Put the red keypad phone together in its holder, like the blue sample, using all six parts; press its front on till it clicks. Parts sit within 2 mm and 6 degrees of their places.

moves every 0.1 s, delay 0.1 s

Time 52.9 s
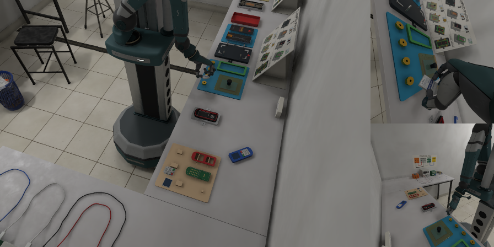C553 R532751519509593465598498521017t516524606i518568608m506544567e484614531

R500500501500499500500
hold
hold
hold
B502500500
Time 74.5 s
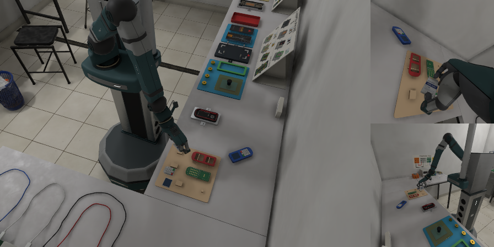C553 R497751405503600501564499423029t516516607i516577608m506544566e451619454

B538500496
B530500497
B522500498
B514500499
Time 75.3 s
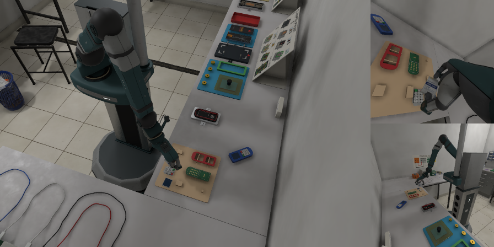C553 R491751388503600500564498423029t516516607i516577608m506544566e443619435

B532501554
R500500500 B538502564
R501500501 B542503572
B545503577
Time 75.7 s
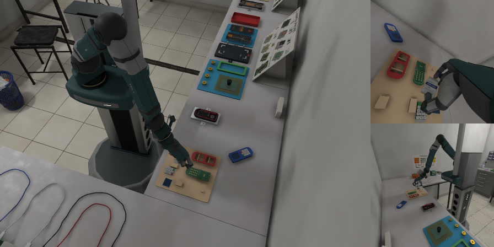C553 R502751390503600501576499434029t516516607i516577608m506544566e447619429

B546503577
B544503574
B540503569
B534502558
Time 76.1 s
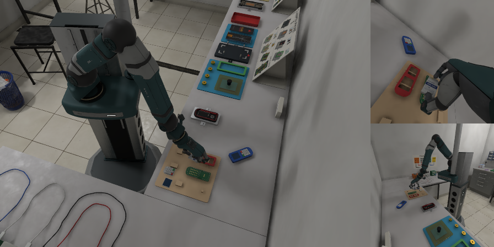C553 R519751395502600502589499454029t516516607i516577608m506544566e457619420

B528501545
B519501531
R499499500 B510500517
R499499500
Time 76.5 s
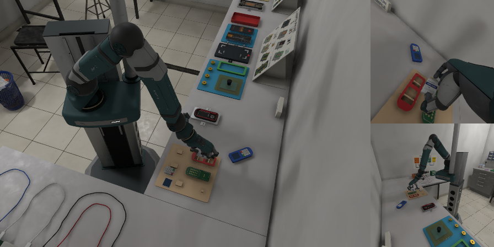C553 R525751398502600502593499463029t516516607i516577608m506544566e461619417

hold
hold
hold
hold
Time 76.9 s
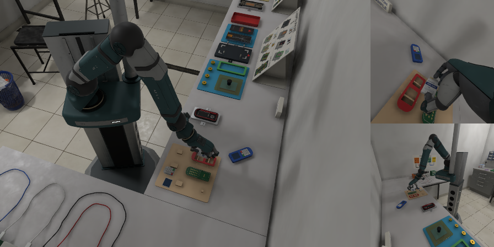C553 R525751398502600502593499463029t516516607i516577608m506544566e461619417

R500500512502500499500
R500500524503500497500
R500500537505500496500
R500500545507500495500t499503499i501497499
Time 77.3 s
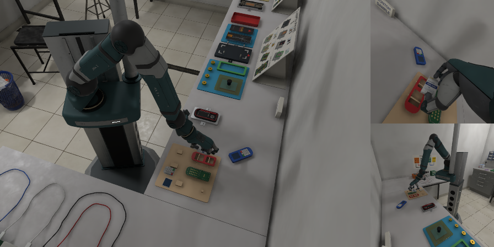C553 R525751404505600505593497463029t516516607i516577608m506544566e461618419

R501500550508500495500
R501501552509500495500
R501501553509499495500
R501501554509499495500
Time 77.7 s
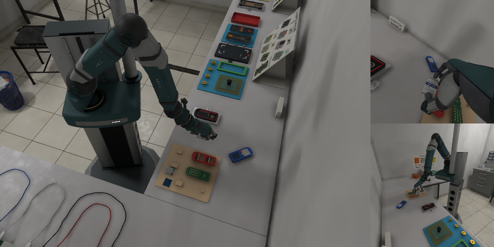C553 R525751425512598516593495463029t515517607i516578608m506544566e463618427

R501501554510499496500
R501501553510498496500
R501500552510498497500
R500500549510498497500
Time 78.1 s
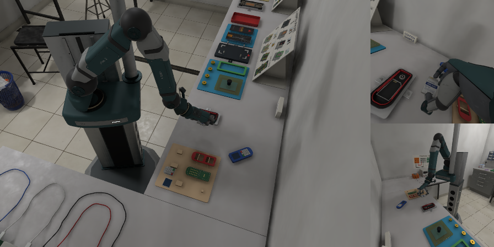C553 R526751446517594528593494464029t515517607i516578608m506544566e465619436

R500501542508499498500
R500501532507499498500
R500500519
R500499508
